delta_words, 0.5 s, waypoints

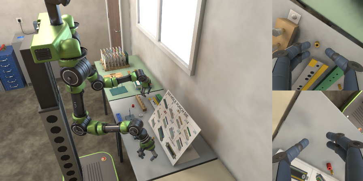R 41 1043 788, 0 100 0, -89 0 45, 38, tips 0 -28 146, 12 27 147, -12 27 147. L 63 1078 1485, 0 100 0, 72 0 69, 32, tips 0 25 145, 12 -24 147, -12 -24 147. Base. Camera 1935, -1 57 82, 100 2 0

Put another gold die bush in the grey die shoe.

R right 0 tipaway 0 open 1t500500500i500499500m500500500 L left 2 down 17 close 12t500495500i500506500m500506500 B499500500
